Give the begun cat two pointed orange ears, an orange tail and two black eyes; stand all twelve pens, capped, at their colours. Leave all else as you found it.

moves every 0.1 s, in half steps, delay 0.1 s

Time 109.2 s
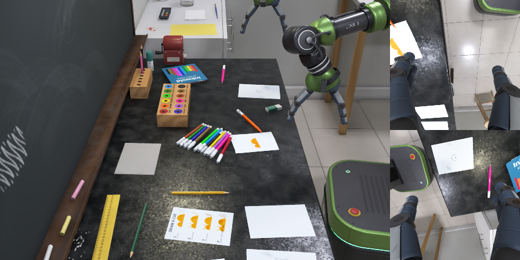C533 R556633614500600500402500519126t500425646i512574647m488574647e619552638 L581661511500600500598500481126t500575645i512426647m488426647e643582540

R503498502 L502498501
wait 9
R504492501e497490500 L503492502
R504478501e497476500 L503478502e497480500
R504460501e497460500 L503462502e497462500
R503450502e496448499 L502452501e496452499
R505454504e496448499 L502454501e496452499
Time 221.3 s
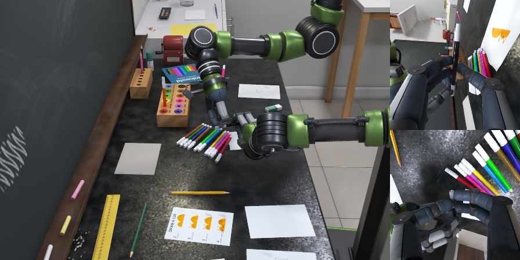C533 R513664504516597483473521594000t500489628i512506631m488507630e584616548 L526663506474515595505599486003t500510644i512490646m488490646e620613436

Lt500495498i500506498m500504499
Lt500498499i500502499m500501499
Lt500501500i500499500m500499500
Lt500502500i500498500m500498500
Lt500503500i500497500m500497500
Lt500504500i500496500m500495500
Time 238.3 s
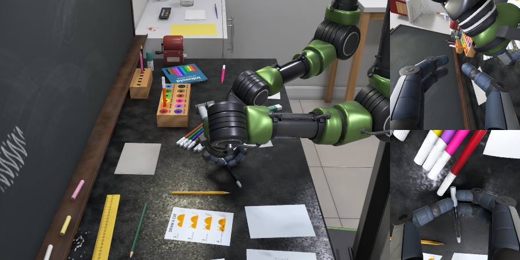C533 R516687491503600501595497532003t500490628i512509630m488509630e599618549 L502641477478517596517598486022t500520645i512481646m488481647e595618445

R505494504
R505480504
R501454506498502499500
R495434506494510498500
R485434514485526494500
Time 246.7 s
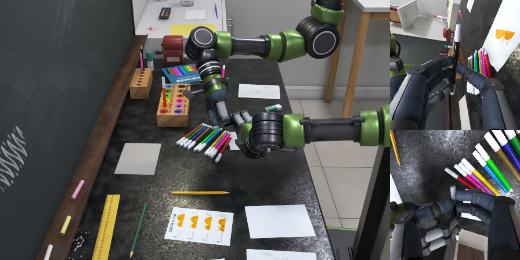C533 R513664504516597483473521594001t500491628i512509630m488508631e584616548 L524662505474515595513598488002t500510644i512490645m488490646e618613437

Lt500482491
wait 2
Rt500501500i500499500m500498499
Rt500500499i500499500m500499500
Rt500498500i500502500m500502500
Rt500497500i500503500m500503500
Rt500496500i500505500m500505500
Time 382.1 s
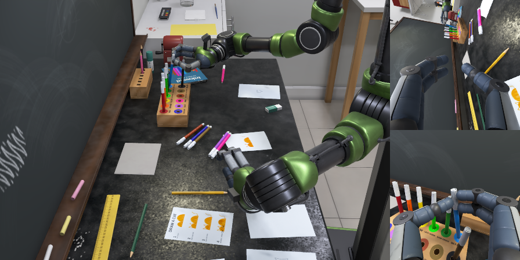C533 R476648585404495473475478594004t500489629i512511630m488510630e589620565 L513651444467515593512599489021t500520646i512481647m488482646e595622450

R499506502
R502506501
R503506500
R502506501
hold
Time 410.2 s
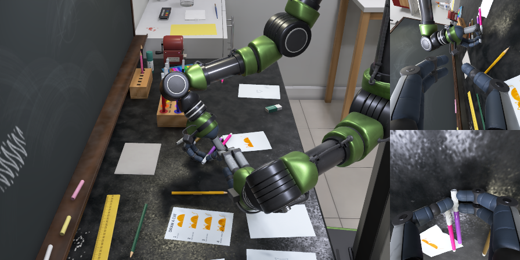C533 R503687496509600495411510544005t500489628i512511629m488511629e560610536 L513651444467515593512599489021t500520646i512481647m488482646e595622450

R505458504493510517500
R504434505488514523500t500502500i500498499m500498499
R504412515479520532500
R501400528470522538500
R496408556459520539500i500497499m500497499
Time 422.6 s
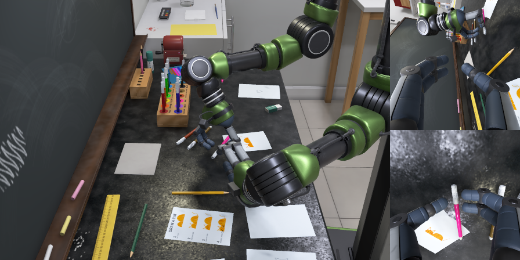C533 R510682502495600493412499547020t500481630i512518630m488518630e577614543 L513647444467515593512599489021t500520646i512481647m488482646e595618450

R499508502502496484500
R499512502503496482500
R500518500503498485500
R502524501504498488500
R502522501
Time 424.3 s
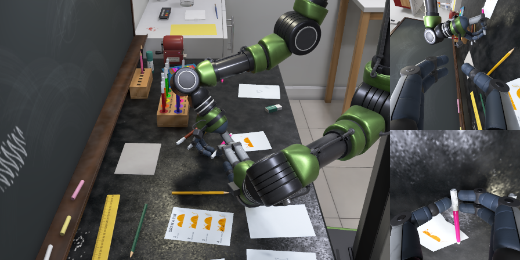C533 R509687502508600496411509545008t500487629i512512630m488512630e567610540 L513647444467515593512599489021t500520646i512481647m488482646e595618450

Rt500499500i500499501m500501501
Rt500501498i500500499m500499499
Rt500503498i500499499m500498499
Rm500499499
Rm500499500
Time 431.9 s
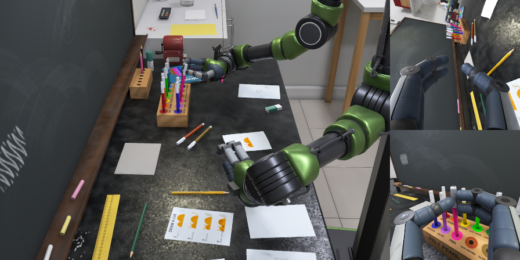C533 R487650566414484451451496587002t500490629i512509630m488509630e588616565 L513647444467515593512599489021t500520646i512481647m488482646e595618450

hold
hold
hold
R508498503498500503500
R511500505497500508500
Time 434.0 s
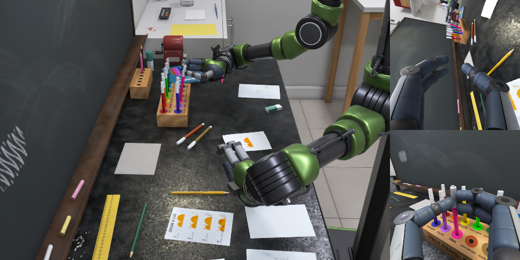C533 R486651566414488451451496587002t500490629i512509630m488509629e588616564 L513647444467515593512599489021t500520646i512481647m488482646e595618450

R492498494507500488500
R492500494507500490500
R492500494507500490500
R492500494507500490500
R492502494505500489500
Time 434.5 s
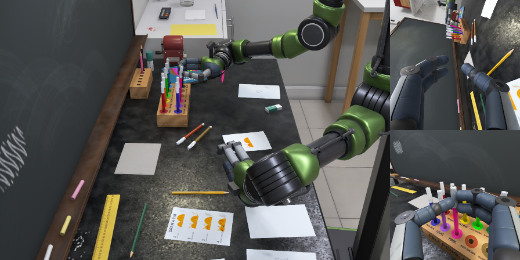C533 R484651565413499450451495587001t500491629i512510630m488509630e589617563 L513647444467515593512599489021t500520646i512481647m488482646e595618450

R492510494504500491500
R495520494504500491500
R496520495
R498514499502500497500
R500506500
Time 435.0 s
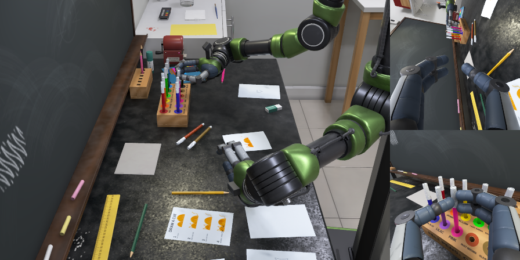C533 R482654563413507451450496587001t500491629i512510630m488509630e588616563 L513647444467515593512599489021t500520646i512481647m488482646e595618450

hold
hold
hold
Rt500501500i500498499
Rt500499500i500501500m500499500
Rt500498500i500502500m500502500
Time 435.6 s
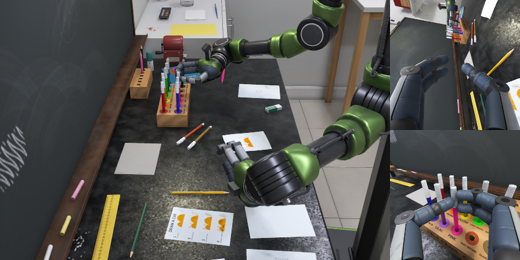C533 R482655564413507451450496587002t500491630i512510631m488509630e588616563 L513647444467515593512599489021t500520646i512481647m488482646e595618450

Rt500497500i500503500m500503500
Rt500494500i500506500m500506500
Rt500492500i500507500m500507500
Rm500506501
hold
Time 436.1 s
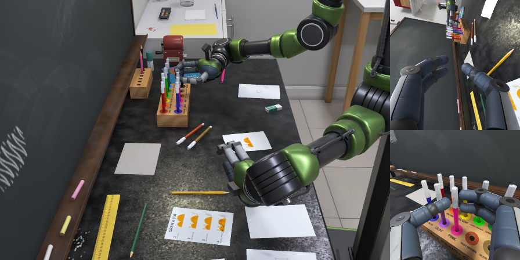C533 R482655563413507451450496587015t500484630i512516630m488515630e588616563 L513647444467515593512599489021t500520646i512481647m488482646e595618450

hold
Rm500501500
hold
hold
R508490499
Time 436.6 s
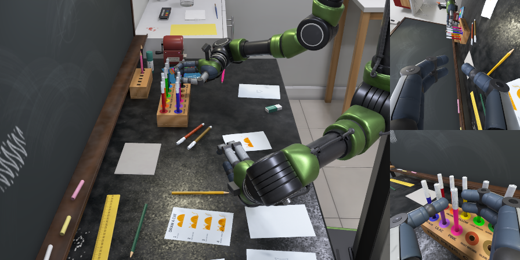C533 R482655563413507451450496587019t500481630i512518631m488518631e588616563 L513647444467515593512599489021t500520646i512481647m488482646e595618450

R518472499
R533458485502496497500
R547454463508490489500
R553472427515482479500
R550502395524474468500
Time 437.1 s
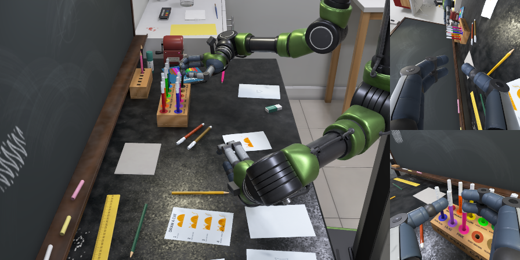C533 R488649560415513448447495585020t500481630i512518631m488518631e594618559 L513647444467515593512599489021t500520646i512481647m488482646e595618450

R541528376530468460500
R531542374536464454500
R522546382540466455500
R514548393545468456500
R503550408549474457500
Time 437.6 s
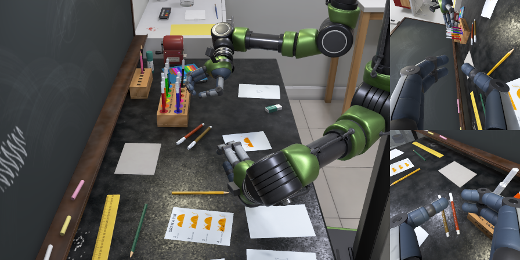C533 R496657533439551439427496568020t500481630i512518631m488518631e599618554 L513647444467515593512599489021t500520646i512481647m488482646e595618450

R491550424552480456500
R479550440555488456500
R469548458556494457500
R460548473558500455500
R453546490558504455500
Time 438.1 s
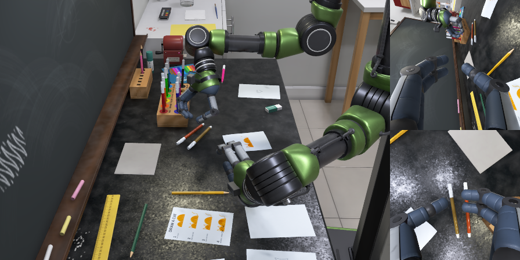C533 R493669519470588462418497558020t500481630i512518631m488518631e584616553 L513647444467515593512599489021t500520646i512481647m488482646e595618450

R456542500552506456500
R462538504541504461500
R474536505528502466500
R486534505516500472500
R498526503507498480500
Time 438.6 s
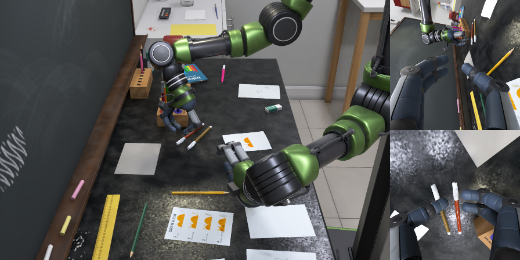C533 R484679520499600494420503559020t500481630i512518631m488518631e556605546 L513647444467515593513599489021t500520646i512481647m488482646e595618450

R503516502
hold
R504500501500500500500
R502498501
hold
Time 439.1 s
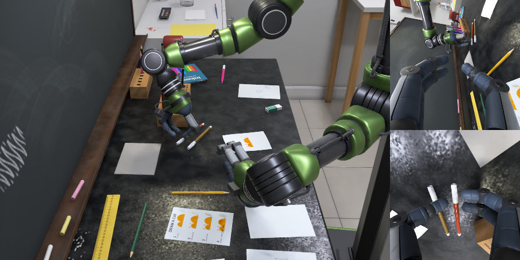C533 R484682520506600496419507559020t500481630i512518631m488518631e548600545 L513647444467515593512599489021t500520646i512481647m488482646e595618450

hold
R502516501497500498500
R502532501496500495500
R502534501
R502522501
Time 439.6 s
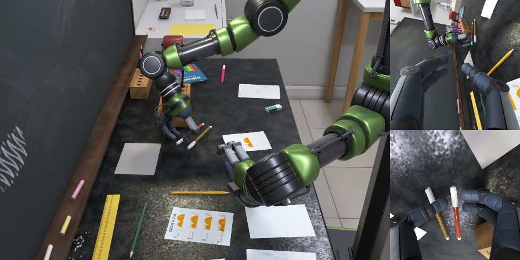C533 R484686520508600495420509559020t500481630i512518631m488518631e545597544 L513647444467515593512599489021t500520646i512481647m488482646e595618450

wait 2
Ri500502502m500502502
hold
Rm500503502
Rt500504500i500498502m500498502
Rt500505500i500497502m500497502
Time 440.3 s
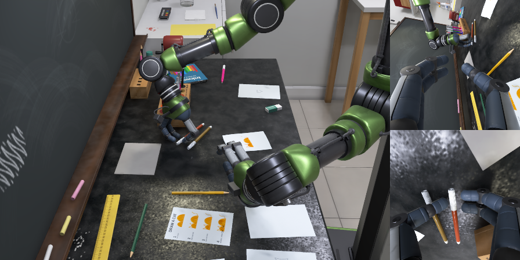C533 R484687520508600495420509559018t500481629i512517629m488517629e542595544 L513647444467515593512599489021t500520646i512481647m488482646e595618450

hold
Rt500505500i500496501m500496501
Rt500505500i500496501m500496501
Rt500505500i500496501m500496501
Rt500502501i500496501m500496501
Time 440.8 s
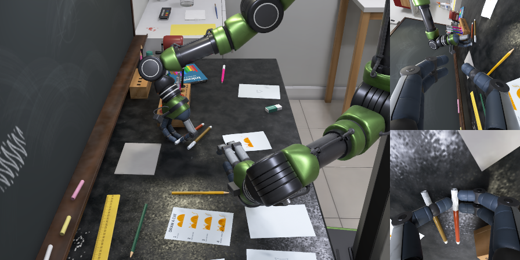C533 R484687520508600495420509559006t500488629i512512630m488512630e542595544 L513647444467515593512599489021t500520646i512481647m488482646e595618450

Rt500501499i500501500m500499500
Rt500503498i500499499m500499499
hold
Ri500498500m500498500
Rm500498500
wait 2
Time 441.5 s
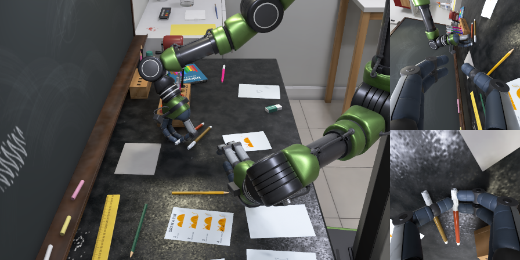C533 R484687520508600495420509559005t500489629i512511630m488511630e542595544 L513647444467515593512599489021t500520646i512481647m488482646e595618450

R506494499498502503500
R507482500497502508500
R507462500497506515500
R506440502496508522500i500498499
R512422507492510531500m500497499
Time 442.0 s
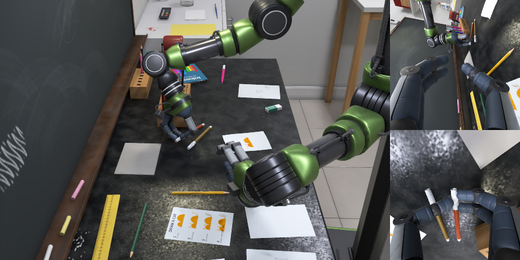C533 R484683520502600493421506561004t500490629i512511630m488511630e549600545 L513647444467515593513599489021t500520646i512481647m488482646e595618450

R519412511487512538500
R531420525480514540500
R540434537472514541500i500497499
R546452549468512541500
R547460554464512538500
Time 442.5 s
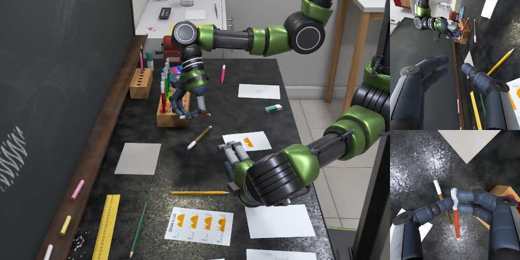C533 R489667524473594481427493568004t500489629i512511630m488510630e574614551 L513647444467515593512599489021t500520646i512481647m488482646e595618450

R545464558464514538500
R542464558464516536500
R536464559466518537500
R527464557466520537500
R516462546467518538500
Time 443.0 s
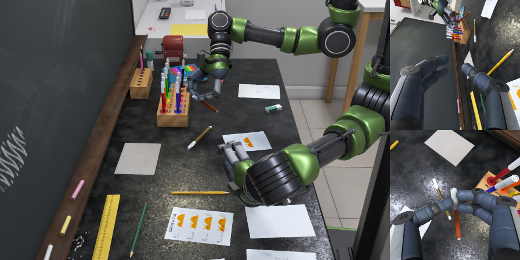C533 R497658536445575463438493578004t500489629i512510630m488510630e599618554 L513647444467515593512599489021t500520646i512481647m488482646e595618450

R504460535469516539500
R493460527470514540500
R485460527470514540500
R482462544473518540500
R481464566476524539500
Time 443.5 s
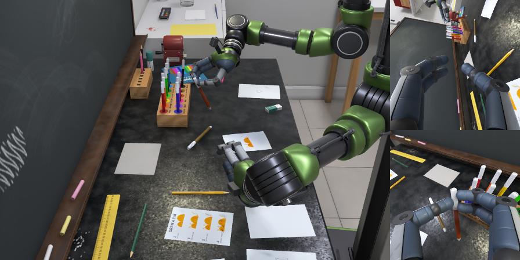C533 R496649544422544456449496586004t500489629i512510630m488510630e609618550 L513647444467515593512599489021t500520646i512481647m488482646e595618450

R483466587480530537500
R485470598482532534500
R481474600484534533500
R475480595488530531500
R463494574491524523500
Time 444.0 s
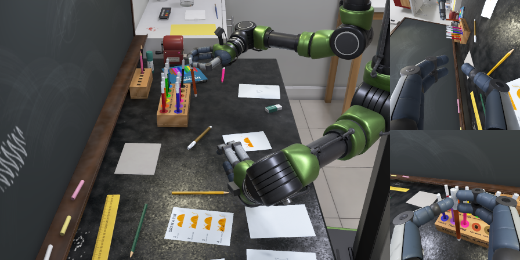C533 R491642564405515471471499596004t500489629i512510630m488510630e609618549 L513647444467515593512599489021t500520646i512481647m488482646e595618450

R455510548494516515500
R459518522
R470518508
R483510503
hold
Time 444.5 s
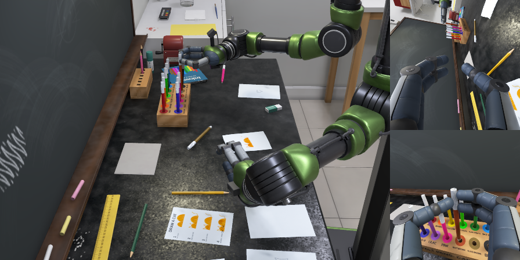C533 R482644572402505479479500598004t500489629i512510630m488510630e602618554 L513647444467515593512599489021t500520646i512481647m488482646e595618450

hold
hold
R503502500
R502508501t500502500i500497498m500497498
R502512501
R500510500
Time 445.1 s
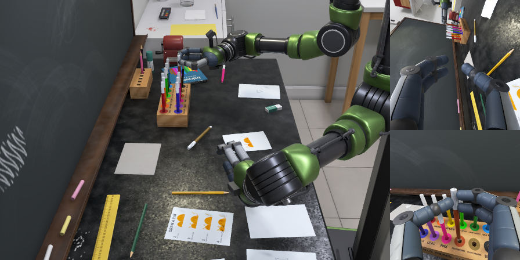C533 R482645572402506480479500598004t500489629i512510630m488510630e601618554 L513647444467515593512599489021t500520646i512481647m488482646e595618450

R500510500
R503508500
hold
R503502500
hold
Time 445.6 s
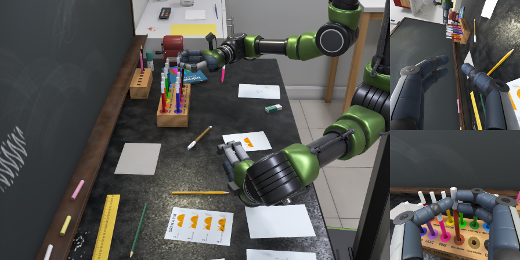C533 R482647573402506479479500598004t500489630i512510630m488510630e601618555 L513647444467515593512599489021t500520646i512481647m488482646e595618450

hold
hold
R503494500
R503490500
R502488501
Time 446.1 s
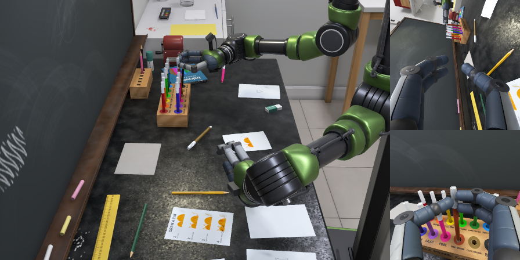C533 R481647572402506480479500598003t500489630i512509630m488510630e601618555 L513647444467515593512599489021t500520646i512481647m488482646e595618450

R502490501
hold
Rt500503498m500498499
hold
hold
